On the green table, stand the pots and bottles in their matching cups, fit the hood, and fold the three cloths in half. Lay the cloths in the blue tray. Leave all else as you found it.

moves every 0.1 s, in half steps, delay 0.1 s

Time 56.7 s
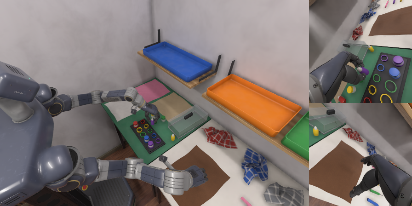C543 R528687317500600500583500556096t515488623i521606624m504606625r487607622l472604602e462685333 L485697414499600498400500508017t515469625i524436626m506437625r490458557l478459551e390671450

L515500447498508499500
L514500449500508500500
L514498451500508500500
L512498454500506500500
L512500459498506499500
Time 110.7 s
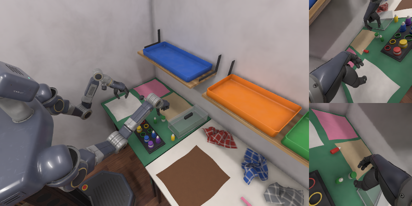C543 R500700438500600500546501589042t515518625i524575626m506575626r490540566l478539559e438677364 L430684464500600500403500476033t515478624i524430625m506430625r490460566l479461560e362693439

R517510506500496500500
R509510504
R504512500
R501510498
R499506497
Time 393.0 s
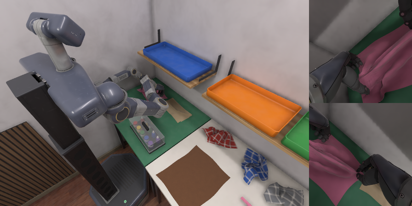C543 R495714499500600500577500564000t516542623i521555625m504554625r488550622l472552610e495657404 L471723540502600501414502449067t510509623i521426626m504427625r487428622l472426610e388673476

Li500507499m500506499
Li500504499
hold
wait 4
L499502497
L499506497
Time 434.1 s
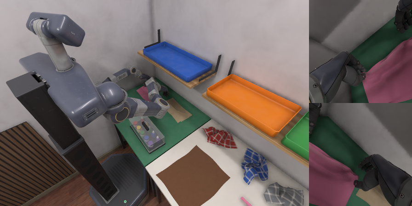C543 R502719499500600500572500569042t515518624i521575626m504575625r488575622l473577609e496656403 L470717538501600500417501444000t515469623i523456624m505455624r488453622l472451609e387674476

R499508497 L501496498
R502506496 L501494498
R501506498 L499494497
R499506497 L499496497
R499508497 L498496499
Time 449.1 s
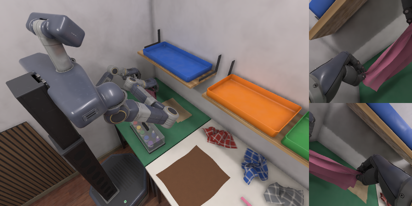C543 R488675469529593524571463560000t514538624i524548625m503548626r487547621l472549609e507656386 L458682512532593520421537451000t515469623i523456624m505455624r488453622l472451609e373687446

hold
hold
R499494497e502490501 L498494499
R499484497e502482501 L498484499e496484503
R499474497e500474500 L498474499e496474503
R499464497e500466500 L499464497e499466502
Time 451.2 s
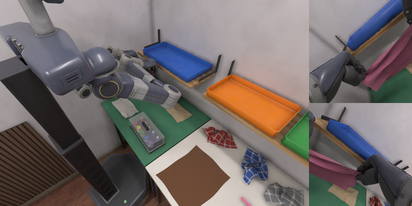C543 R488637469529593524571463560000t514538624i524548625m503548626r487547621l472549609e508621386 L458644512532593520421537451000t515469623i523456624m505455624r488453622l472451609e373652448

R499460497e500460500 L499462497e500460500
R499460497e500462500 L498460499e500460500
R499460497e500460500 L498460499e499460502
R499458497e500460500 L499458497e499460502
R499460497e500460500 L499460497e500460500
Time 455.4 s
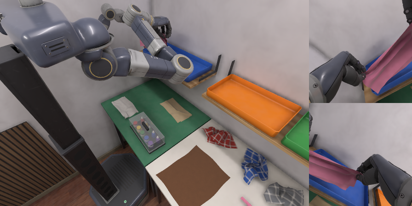C543 R509580467533590527570457558000t514538624i524548625m503548626r487547621l472549609e517584385 L478587509537590522423543452000t515469623i523456624m505455624r488453622l472451609e392614480

R521498511498500504500 L521498513498500504500
R520498510498500504500 L519498512
R515498510 L515498510499500502500
R512498508499500502500 L512498508
R509498504 L509498504499500502500
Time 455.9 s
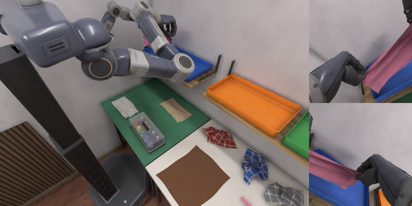C543 R515580470530592525571461559000t514538624i524548625m503548626r487547621l472549609e518583385 L484587513534592520422539452000t515469623i523456624m505455624r488453622l472451609e396610483

R507498504 L507498504
R506498501498500499500 L505498503
R504498500497500501500 L504500502
L500500500499500502500
L498498499
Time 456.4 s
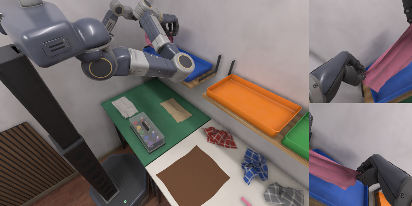C543 R518580471529593524571463559000t514538624i524548625m503548626r487547621l472549609e518582385 L487587515533592520421538451000t515469623i523456624m505455624r488453622l472451609e398608484

hold
hold
hold
hold
L496500498
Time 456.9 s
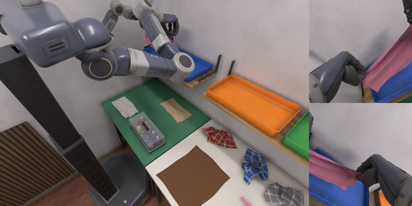C543 R518580472529593524571463559000t514538624i524548625m503548626r487547621l472549609e518582385 L487587515532593519421537451000t515469623i523456624m505455624r488453622l472451609e398608485

R496498498
L496498498
hold
L496498498
hold
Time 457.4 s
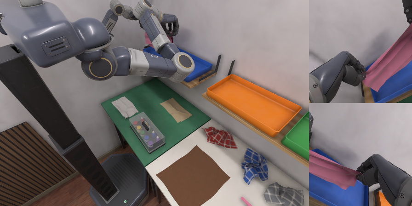C543 R517580472529593524571463559000t514538624i524548625m503548626r487547621l472549609e518582385 L487587515532593519421537451000t515469623i523456624m505455624r488453622l472451609e398608484

hold
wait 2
R499502497 L498502499
R499506497 L498506499
R499510497 L498510499
R499516497 L499514497
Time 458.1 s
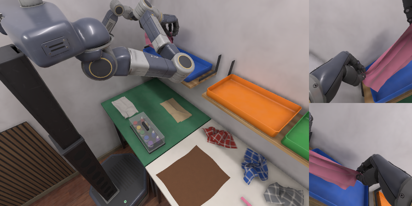C543 R518581472529593524571463559000t514538624i524548625m503548626r487547621l472549609e518583385 L487588515532593519421537451000t515469623i523456624m505455624r488453622l472451609e398608484

R499522497499500502500 L499520497
R501524498 L501522498499500502500
R503526499499500502500e499512488 L500524500
R501528498e499512488 L500528500499500502500
R501528498499500502500e496514489 L502528501
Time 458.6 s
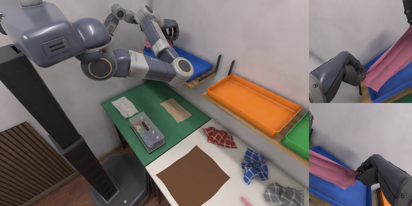C543 R518587472528593523572464559000t514538624i524548625m503548626r487547621l472549609e517586383 L487594515531593519421536451000t515469623i523456624m505455624r488453622l472451609e396611482

R503528499 L503526499499500502500
R504528500499500502500 L504526500499500502500
R505526503499500502500 L505524503499500502500
R509526504496500503500 L508522506498500504500
R513524506 L510522507
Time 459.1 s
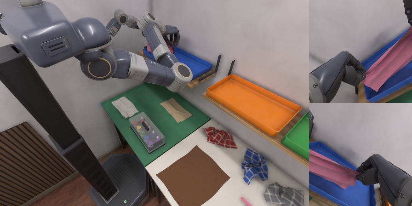C543 R519595472526594522572466560000t514538624i524548625m503548626r487547621l472549609e516590380 L489601515529594518420534451000t515469623i523456624m505455624r488453622l472451609e395613479

R513522509498500504500 L513520509499500502500
R513520509498500504500 L515520510498500504500
R515520510 L515518510498500504500
R515520510499500502500 L513516509498500504500
R516520508496500503500 L513516509
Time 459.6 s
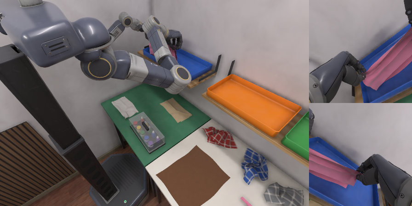C543 R524602475524595520573469561000t514538624i524548625m503548626r487547621l472549609e515593380 L493608518526595516419530450000t515469623i523456624m505455624r488453622l472451609e397612480

R513520509496500503500e501498503 L515516510499500502500
R513520509498500504500e501498503 L515518510498500504500
R515520510498500504500e499500502 L515518510498500504500
R515520510 L515516510498500504500
R515520510498500504500 L513516509
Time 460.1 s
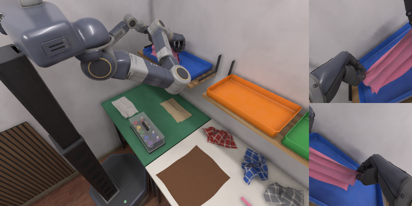C543 R528608478521596517574473561000t514538624i524548625m503548626r487547621l472549609e515593380 L498613521523596514418527449000t515469623i523456624m505455624r488453622l472451609e400610481

R513520509498500504500 L513518509499500502500
R513520509496500503500 L513516509498500504500
R513522509 L513514509498500504500
R513520509498500504500 L512516508496500503500
R513520506498500504500 L512514508496500503500
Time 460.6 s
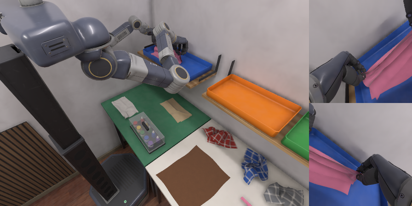C543 R533614481518597514575477562000t514538624i524548625m503548626r487547621l472549609e514593382 L502618524520597512417523449000t515469623i523456624m505455624r488453622l472451609e403608482

R511516505498500504500 L512510508498500504500
R508516506 L509510504
R509514504497500501500 L507510504499500502500
R507512504 L506508505499500502500
R504508504499500502500 L504506504499500502500
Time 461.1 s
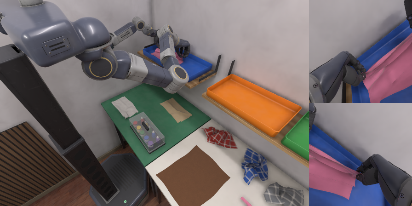C543 R536620483515598512576481563000t514538624i524548625m503548626r487547621l472549609e513594383 L505622526517598510417519448000t515469623i523456624m505455624r488453622l472451609e406605482

R504508502 L504506502
R504506502 L504504502
R502504501500500500500 L502502501499500502500
R500502500 L500500500
hold
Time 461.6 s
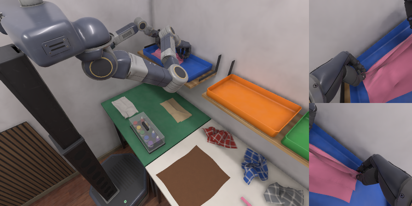C543 R538622484514598511576482563000t514538624i524548625m503548626r487547621l472549609e513594384 L507624528515598509416518448000t515469623i523456624m505455624r488453622l472451609e408603483

hold
hold
R499502497499500502500 L498500499
R501504498 L503502499
R504506500 L504504500
R504508500 L506506501
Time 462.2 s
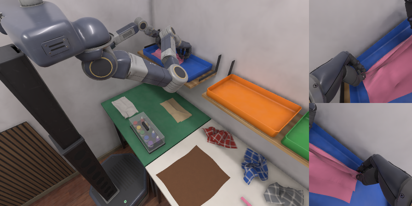C543 R538623485513599511576483563000t514538624i524548625m503548626r487547621l472549609e512594384 L508624528515598509416517448000t515469623i523456624m505455624r488453622l472451609e408603483

R504510500e504496502 L507506499
R504508500 L505504498
R503504499 L503502499
L502500501
R498502499
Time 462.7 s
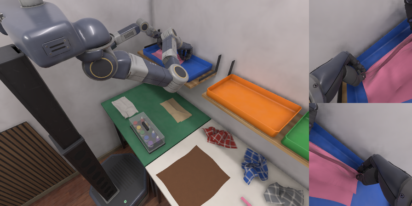C543 R540625485513599511576483563000t514538624i524548625m503548626r487547621l472549609e513594384 L510626528515598509416517448000t515469623i523456624m505455624r488453622l472451609e410602483

R498500499
hold
hold
Rt502517494i497492497m501496498r500502501l500502500 Lt501485495i497506497m499501499r499498500l500498500
Rt502505497i498502500m500506499r500511501l499507501 Lt501494498i498496500m499491501r499489501l498490501
Rt501491500i498515501m500516500r500515501l499517501 Lt500504500i499482502m499480501r500485501l499484501
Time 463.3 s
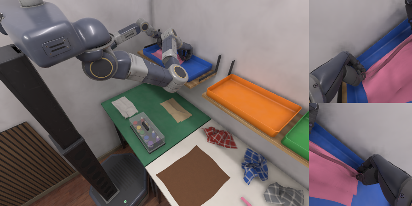C543 R540626485513599511576483563000t514538624i523549625m504548626r487548622l472550609e513594384 L510626529515598509416517448000t515469623i523455624m504454624r487452622l472449609e410602483

Rt501485500i499519501m500519500r500516500l500519500 Lt500508502i500480502m500478501r500484500l500483500
Rt501485501i499519499m501515500r501509499l501512499 Lt500509502i499484501r501490499l501490499
Rt500492500i499510499r500509499l501507499 Lt500505501i499489500r500491499l501493499
Rm500503500l501504500 Ll501495500
Rr500504500
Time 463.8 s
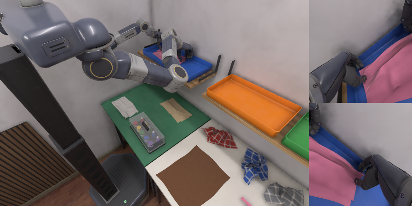C543 R540626485513599511576483563031t515524624i521570625m504569625r487568621l472571609e513594384 L510626529515598509416517448030t515476624i521432625m504431625r487432621l472430609e410602483

hold
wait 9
R498494499 L496496498
R498490499 L496490498
R497484496 L496484498
R497480496 L497478496
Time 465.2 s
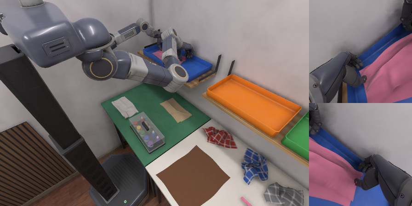C543 R540625485513599511576483563031t515523624i521570625m504570625r488570621l473573610e513594384 L510625528515598509416517448032t515477624i521430625m504430625r487429621l473427610e410602483

R497476496 L496474496
R494474495 L492472494
R493476492 L487474494e496492509
R494482490 L487478491
R494486490 L488482492
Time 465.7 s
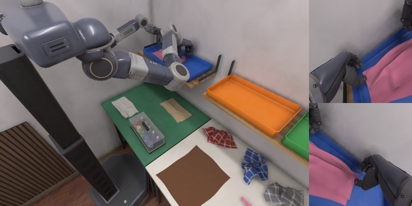C543 R540619484513599511576483563031t515523624i521570625m504570625r488570621l473573610e514592384 L509619528515598509416518448032t515477624i521430625m504430625r487429621l473427610e410600484

R495488493 L488486492
R496492496 L492490494
R496494496 L493494496
hold
hold
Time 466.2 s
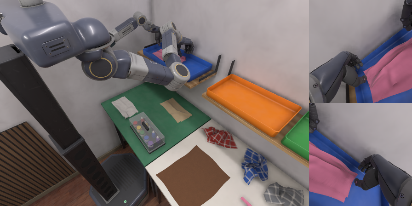C543 R539616483513599511576483563031t515523624i521570625m504570625r488570621l473573610e514591383 L507616526515598509416518448032t515477624i521430625m504430625r487429621l473427610e409601485

hold
L496496496
R496498500501500498500 L491492496501500498500
R494498499 L485490495
R492500498501498498500 L479486492502500496500
R492500498 L476482490502500496500
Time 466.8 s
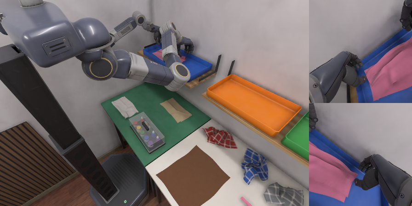C543 R539616483514598511576482563031t515523624i521570625m504570625r488570621l473573610e514592383 L505614526516598509416518448032t515477624i521430625m504430625r487429621l473427610e408602485

R491500500501500498500 L472478488504500497500
R488500501504500497500 L466474487504500496500
R488500501504498497500 L462472486503500495500
R488498501502498496500 L459472484503500495500
R486500502502498496500 L457474483503500495500
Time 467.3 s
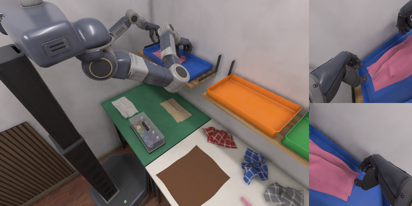C543 R537617483515598514575480563031t515523624i521570625m504570625r488570621l473573610e514593383 L498608523520597512417523449032t515477624i521430625m504430625r487429621l473427610e402606484

R484502505 L455480482502500496500
R482504509504500497500 L454486481502500496500
R481504511504500496500e498498508 L454492481
R479504512e497498510 L452498480
R480504512502498496500 L453502478
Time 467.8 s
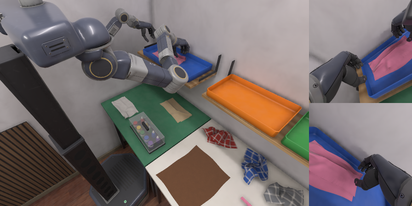C543 R533618486518597516573476563031t515523624i521570625m504570625r488570621l473573610e513594384 L486604518524596515419528449032t515477624i521430625m504430625r487429621l473427610e395612481

R480506512 L454504479
R480506512504500497500 L454502479
R480504512504500497500 L456502480
R481504511 L460502482
R484504510502500496500 L464502482e478510491
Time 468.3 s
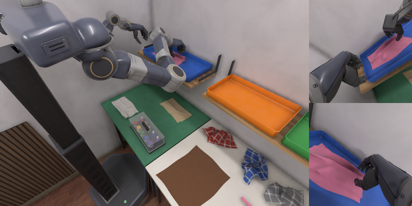C543 R528619490521596518572472563031t515523624i521570625m504570625r488570621l473573610e511595387 L473604513524596515419528449032t515477624i521430625m504430625r487429621l473427610e388618476

R487504509 L467502486
R487504509501498498500 L471502487
R488502505503498499500 L477502488
R491502504503500499500 L479500489
R492502503 L482500491
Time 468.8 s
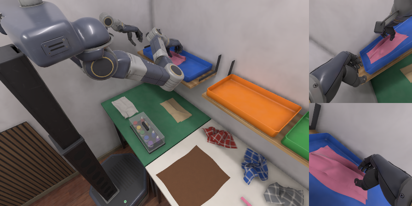C543 R524621493522595520571470564031t515523624i521570625m504570625r488570621l473573610e509596389 L465605510524596514419528449032t515477624i521430625m504430625r487429621l473427610e383621472

R493500501501500498500 L486500493
R495500502 L489500495
L491500496
hold
hold
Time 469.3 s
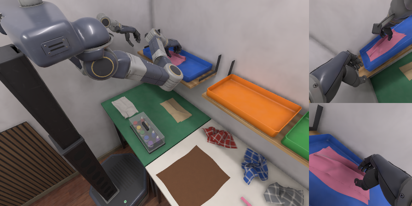C543 R523621494523595520571469563031t515523624i521570625m504570625r488570621l473573610e509596390 L462606508524596514419528449032t515477624i521430625m504430625r487429621l473427610e381623471

hold
R496498498
L499498497
L500498496
R499498497
hold
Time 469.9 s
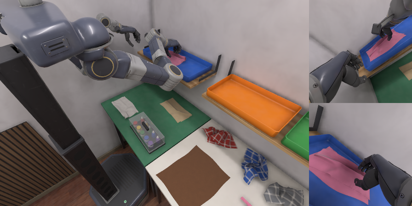C543 R523621494523595521571469563031t515523624i521570625m504570625r488570621l473573610e509596390 L462606508524596514419528449032t515477624i521430625m504430625r487429621l473427610e381623471

hold
R499502497
R499504497
R497508496
R497512496
R497512496
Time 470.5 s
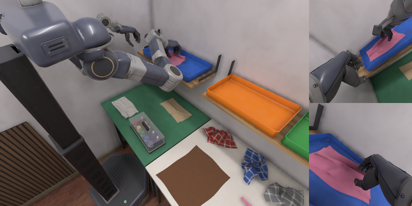C543 R523623494523595521571469563031t515523624i521570625m504570625r488570621l473573610e508597390 L462606508524596514418528449032t515477624i521430625m504430625r487429621l473427610e381623471

R497512496
R499512497e502498501
R499510497
R496504498
R496502498
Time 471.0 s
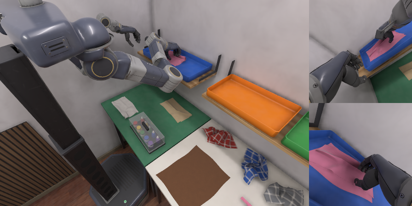C543 R523626494523595521571469563031t515524624i521570625m504570625r488570621l473573610e508598389 L462606508524596514418528449032t515477624i521430625m504430625r487429621l473427610e381623471

hold
R499502497
Rt500499501
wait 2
R497502496
R496502496
R492502494t500497501
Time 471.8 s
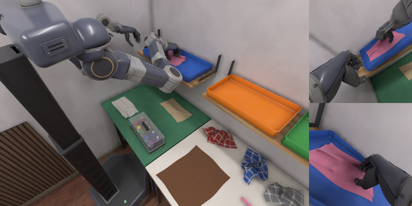C543 R522626493523595521571469563029t515526624i521570625m504570625r488570621l473573610e508598389 L462606508524596514419528449032t515477624i521430625m504430625r487429621l473427610e381623471

R488502492
R487502491t500495500
R486502488
R488502489t501495500
R488502492t501495501
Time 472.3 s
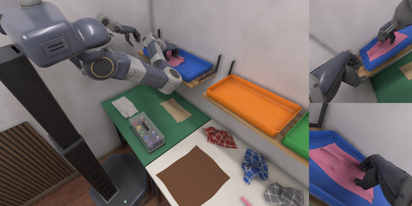C543 R519626492523595521571469563030t515525624i521570625m504570625r488570621l473573610e508599388 L462606508524596514419528449032t515477624i521430625m504430625r487429621l473427610e381623471

R490502493
R492502494
hold
hold
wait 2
R499498497t500487500i500507500m500508500r500508500l500508500 Lt500507500i500493500m500492500r500492500l500492500
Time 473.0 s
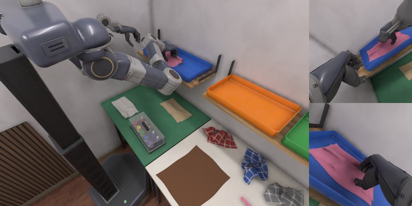C543 R518626491523595521571469563031t515524624i521570625m504570625r488570621l473573610e507600388 L462606508524596514419528449032t515477624i521430625m504430625r487429621l473427610e381623471

R499492497t500485500
R499482497t500486500 Lt500506500
R500472496t500491499i500502500 L497498496i500498500
R500462491t500502500 L496500494
R500456487t500506500e513480500 L497500492
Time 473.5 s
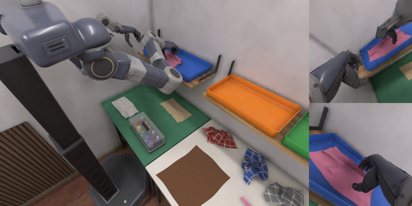C543 R518621491523595521571469563054t515508624i521577625m504578625r488578621l472580610e508599388 L462606508524596514418528449046t515484624i521423625m504422625r487422621l472420610e381623471

R501458471t500507500 L501500485
R501466453 L506502479
R500474442 L511504474
R500478437499502502500 L513504475
R500480437 L511504474
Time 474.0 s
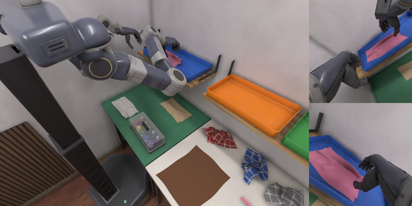C543 R518612480523595521571469563047t516515624i521577625m504578625r488578621l473580610e511597383 L463607504524596514418528449046t515484624i521423625m504422625r487422621l472420610e382624469

R499482439e508502457 L511504474
R497484438497502501500 L512504472
R497486438 L513504473
R496490437 L516506468
R494496436 L520506461
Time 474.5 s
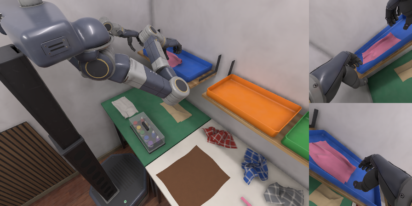C543 R518608463522596519572470562047t516516624i521577625m504578625r488578621l473580610e512599370 L467608497524596514419528449046t515484624i521423625m504422625r487422621l472420610e383624467

R494502436e490514448 L524506456
R491508437499502502500e488514447 L525506454
R490510439 L525508454
R491508442 L525508454
R490508444 L523506458
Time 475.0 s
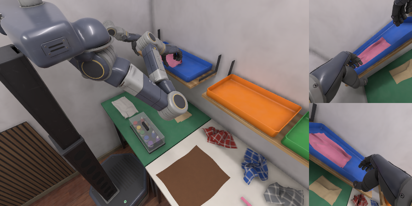C543 R516609446522596519573471562047t516516624i521577625m504578625r488578621l473580610e509604355 L474610485524596514418528449046t515484624i521423625m504422625r487422621l472420610e387625465

R490508448497500501500 L522504462
R492506453 L520506465
R492506458e479504458 L518506469
R492506462e480502461 L514504471
R493504465500502500500e480504465 L513502473
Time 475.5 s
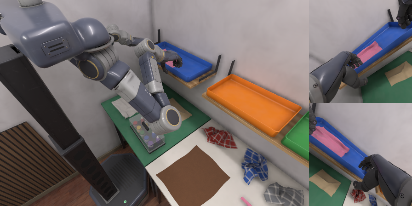C543 R515612433521596518573472562047t516516624i521577625m504578625r488578621l473580610e501608341 L481612475524596514419528449046t515484624i521423625m504422625r487422621l473420610e391624464

R495504470 L512502477
R495504475 L509502482
R495502479 L505502485
R495500484 L505502487
R495502488 L502500492
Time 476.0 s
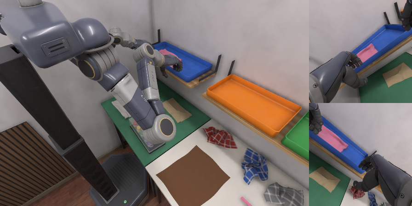C543 R514613426522596518574472561047t516516624i521577625m504578625r488578621l473580610e495610333 L484613469524596514418528449046t515484624i521423625m504422625r487422621l473420610e394624463

R496500491 L500500496
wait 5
L496498500
R496500500
L496500500
L496500500
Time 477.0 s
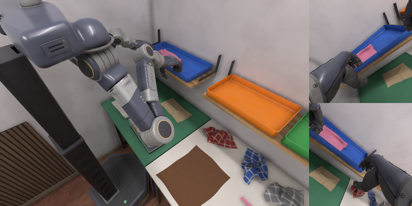C543 R514613424521596518574472561047t516516624i521577625m504578625r488578621l473580610e494610331 L485613468524596514418528449046t515484624i521423625m504422625r487422621l473420610e395624463

hold
hold
R498504499 L496504498e499502506
R498512499e504512502 L496512498e499510506
R498522499e504522504 L497522501e501522503
R496530500e503532504 L497530501e502532501
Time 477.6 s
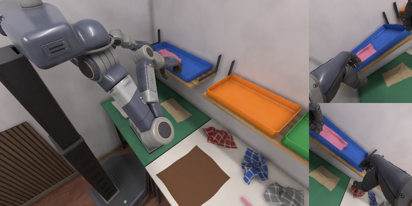C543 R514615424521596518574472561047t516516624i521577625m504578625r488578621l473580610e494611330 L484615468524596514418528449046t515484624i521423625m504422625r487422621l473420610e394625464

R496538500e501540503 L497538501e500538500
R496546498e496544498 L496546498e496544498
R498552499e493546496 L496552498e494546495
R498548499500500500500e496544500 L497548501e496544496
R496542498e501542503 L497540501e498542499
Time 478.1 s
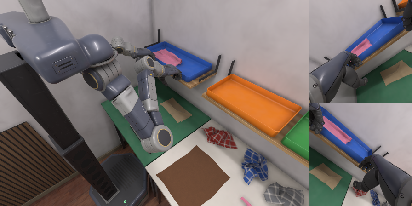C543 R514627424521596518574472561047t516516624i521577625m504578625r488578621l473580610e493622330 L484627468524596514418528449046t515484624i521423625m504422625r487422621l473420610e393636463

R496538498e503542504 L497538501e501540503
R497538501e503542504 L498540499e501540503
R497540501e502540501 L496542498e500540500
R496540498e502540501 L496538498e500540500
R496540498e502540501 L496538498e502540501
